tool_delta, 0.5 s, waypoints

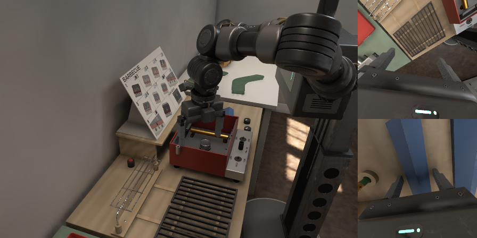R 183 844 1393, 0 100 0, 96 0 -28, 76. L 72 501 693, 0 100 0, 92 0 40, 110. Base. Camera 859, 1 53 85, 100 -2 0

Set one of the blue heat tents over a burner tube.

R500500501500500500471 L500500500 B500500500
